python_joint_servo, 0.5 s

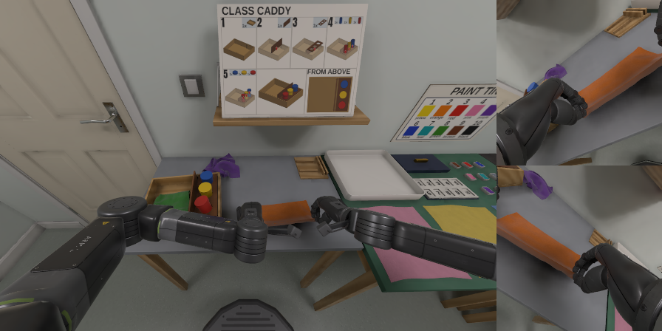R joints 54 72 -82 131 19 -53 74, 397 -241 64, 12 7 -99, 98 14 13, 0, tips 16 42 122, 23 55 124, 6 54 123, -10 43 56, -22 41 51. L joints 62 16 -94 119 14 -101 100, 378 -27 64, 14 -4 -99, -99 -4 -14, 0, tips 15 -39 125, 25 -50 125, 7 -52 125, -10 -43 56, -22 -42 51. Torso joints 296. Base. Head 0 42. Camera 93 -2 611, 72 0 -70, 0 -100 0
right.servo_j([0.936, 1.258, -1.430, 2.283, 0.334, -0.923, 1.284])
right.gripper.move(0.000)
right.move_thumb(0.016, 0.042, 0.122)
right.move_index(0.023, 0.055, 0.124)
right.move_middle(0.006, 0.054, 0.123)
right.move_ring(-0.010, 0.043, 0.056)
right.move_little(-0.022, 0.041, 0.051)
left.servo_j([1.077, 0.275, -1.633, 2.071, 0.242, -1.763, 1.742])
left.gripper.move(0.000)
left.move_thumb(0.015, -0.039, 0.125)
left.move_index(0.025, -0.050, 0.125)
left.move_middle(0.007, -0.052, 0.125)
left.move_ring(-0.010, -0.043, 0.056)
left.move_little(-0.022, -0.042, 0.051)
torso.move(0.296)
base.move(0.000, 0.000, 0.000)
head.move(-0.001, 0.732)

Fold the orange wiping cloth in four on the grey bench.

right.servo_j([0.863, 1.263, -1.459, 2.281, 0.258, -0.906, 1.326])
right.move_thumb(0.016, 0.048, 0.120)
right.move_index(0.022, 0.052, 0.123)
right.move_middle(0.006, 0.052, 0.122)
right.move_ring(-0.010, 0.043, 0.055)
right.move_little(-0.021, 0.041, 0.051)
left.servo_j([1.027, 0.267, -1.683, 2.060, 0.215, -1.748, 1.784])
left.move_thumb(0.017, -0.054, 0.120)
left.move_index(0.022, -0.043, 0.123)
left.move_middle(0.006, -0.045, 0.122)
left.move_little(-0.021, -0.041, 0.051)
